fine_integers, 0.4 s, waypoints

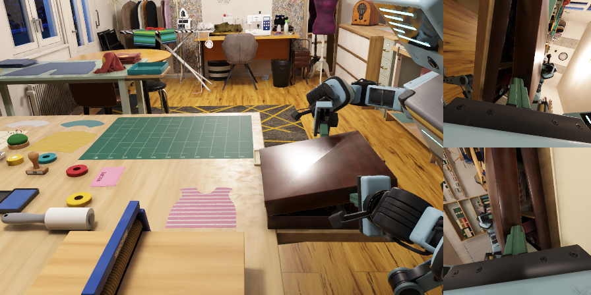R 425 -149 91, 7 90 -42, -3 -42 -91, 0. L 419 175 92, 7 -91 -40, 4 -40 91, 0. Base. Camera 652 885 523, 7 -91 -40, -100 -6 -3
42506,-14868,9117,-20033,775,-509,0,41888,17497,9247,19850,808,435,0,0,0,0

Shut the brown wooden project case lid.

42129,-14511,8156,-20036,758,-454,0,41780,17276,8484,19804,867,456,25,-5,-11,0
